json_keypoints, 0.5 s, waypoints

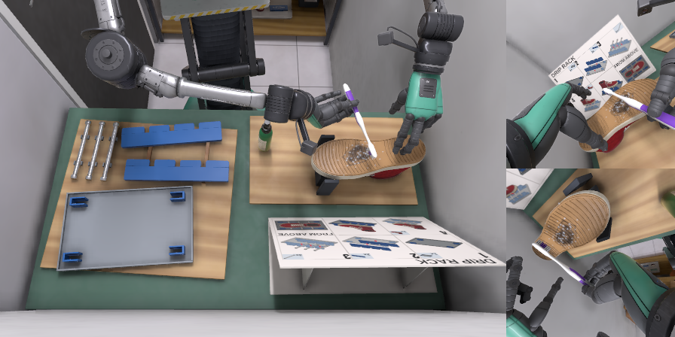R 408 264 213, -18 98 -2, -7 -3 -100, 6, tips 16 33 125, 23 54 126, 4 54 125, -12 52 122, -28 50 109. L 486 349 217, 16 -9 -98, -95 26 -18, 96, tips 15 10 123, 23 -104 125, 6 -104 126, -10 -40 66, -22 -39 59. Base. Camera 782 -60 911, -35 9 -93, 19 98 3
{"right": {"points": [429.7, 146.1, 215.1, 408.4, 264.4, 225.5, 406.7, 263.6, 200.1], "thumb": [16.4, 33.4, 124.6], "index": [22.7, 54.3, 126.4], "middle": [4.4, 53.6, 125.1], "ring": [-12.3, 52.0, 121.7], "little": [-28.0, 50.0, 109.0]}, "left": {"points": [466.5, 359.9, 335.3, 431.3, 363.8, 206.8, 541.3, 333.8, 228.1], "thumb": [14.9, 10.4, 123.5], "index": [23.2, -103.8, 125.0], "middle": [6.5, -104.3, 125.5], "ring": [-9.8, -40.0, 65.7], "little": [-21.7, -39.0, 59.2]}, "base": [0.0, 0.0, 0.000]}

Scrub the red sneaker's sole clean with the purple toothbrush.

{"right": {"points": [391.7, 194.4, 211.6, 396.0, 314.5, 219.7, 392.5, 314.3, 200.0], "thumb": [16.5, 56.5, 116.6], "index": [20.2, 39.1, 120.2], "middle": [4.5, 49.1, 123.0], "ring": [-11.9, 49.1, 120.3], "little": [-27.7, 50.7, 109.0]}, "left": {"points": [476.8, 413.8, 279.7, 441.2, 399.4, 152.0, 555.2, 398.1, 173.1], "thumb": [15.0, 10.5, 123.5], "index": [23.2, -103.9, 125.0], "middle": [6.4, -103.9, 125.4], "ring": [-9.9, -39.9, 66.2], "little": [-21.0, -39.7, 58.4]}, "base": [0.0, -0.1, 0.000]}
